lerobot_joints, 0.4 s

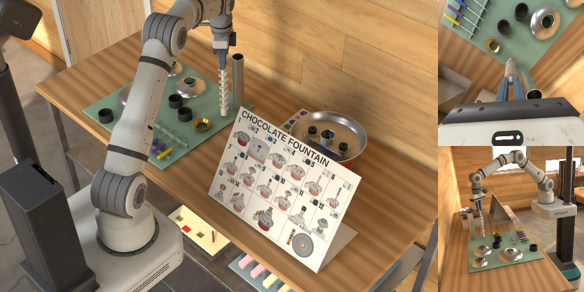R joints -22 45 67 0 68 72, 676 255 232, 0 0 -100, 76 65 0, 11. Torso joints 532. Base. Camera -453 -906 1384, 50 53 -68, 71 -71 -3
{"j1.pos": -22.5, "j2.pos": 44.6, "j3.pos": 67.5, "j4.pos": 0.0, "j5.pos": 67.6, "j6.pos": 72.0, "grip.pos": 10, "t1.pos": 531.6, "forward.pos": 0.0, "left.pos": 0.0, "turn_left.pos": 0.0}

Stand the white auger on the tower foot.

{"j1.pos": -20.1, "j2.pos": 41.4, "j3.pos": 65.1, "j4.pos": 0.0, "j5.pos": 73.1, "j6.pos": 69.6, "grip.pos": 5, "t1.pos": 531.6, "forward.pos": 0.0, "left.pos": 0.0, "turn_left.pos": 0.0}
